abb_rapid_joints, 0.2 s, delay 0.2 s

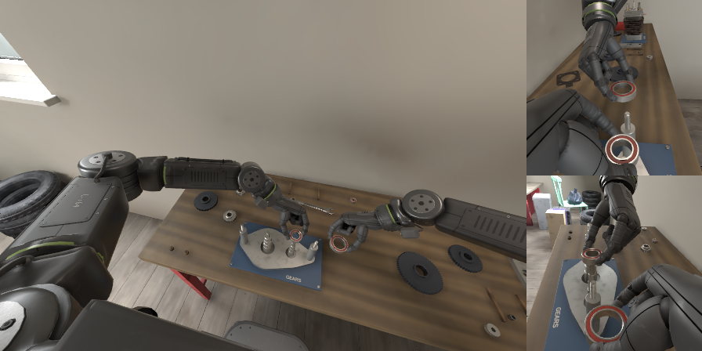R joints 89 60 -113 111 133 -43 -29, 384 -132 952, -50 27 -82, 48 88 -1, 24, tips 13 15 105, 12 66 105, 5 37 53, -8 35 48, -18 34 44. L joints 75 40 -94 111 107 -41 3, 376 -13 961, -51 -26 -82, -45 90 0, 18, tips 12 -18 105, 13 -59 105, 5 -38 53, -9 -36 47, -18 -35 43. Torso joints 760. Base. Camera 133 19 1431, 67 16 -72, 23 -97 0
T_ROB_R: MoveAbsJ [89.3,60.5,-113.1,111.0,132.7,-43.1,-28.6], vmax, fine, tool0;
T_ROB_R: g_MoveTo 24.3;
T_ROB_R: Set_thumb [12.9,14.6,104.5];
T_ROB_R: Set_index [11.7,65.6,105.1];
T_ROB_R: Set_middle [5.0,37.5,52.8];
T_ROB_R: Set_ring [-8.0,34.5,48.0];
T_ROB_R: Set_little [-17.9,33.9,43.6];
T_ROB_L: MoveAbsJ [74.5,40.5,-93.6,111.0,107.2,-41.2,3.1], vmax, fine, tool0;
T_ROB_L: g_MoveTo 17.6;
T_ROB_L: Set_thumb [12.3,-18.2,104.6];
T_ROB_L: Set_index [13.2,-59.0,105.1];
T_ROB_L: Set_middle [5.1,-37.8,52.8];
T_ROB_L: Set_ring [-8.8,-35.9,46.7];
T_ROB_L: Set_little [-18.3,-34.8,42.9];
Set_torso [759.7];
Set_base [0.0,0.0,0.0];

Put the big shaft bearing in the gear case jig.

T_ROB_R: MoveAbsJ [89.5,59.1,-112.2,111.1,133.0,-43.7,-27.7], vmax, fine, tool0;
T_ROB_R: g_MoveTo 9.3;
T_ROB_R: Set_thumb [15.7,42.2,96.6];
T_ROB_R: Set_index [15.9,37.7,97.2];
T_ROB_R: Set_middle [5.0,37.5,52.7];
T_ROB_R: Set_ring [-8.6,35.3,47.2];
T_ROB_R: Set_little [-17.9,34.7,42.6];
T_ROB_L: g_MoveTo 2.6;
T_ROB_L: Set_thumb [13.0,-28.3,102.6];
T_ROB_L: Set_index [14.6,-49.0,102.4];
T_ROB_L: Set_middle [5.1,-37.8,52.7];
T_ROB_L: Set_ring [-8.6,-35.7,46.8];
T_ROB_L: Set_little [-17.9,-34.8,43.0];
Set_base [-0.1,0.0,0.0];
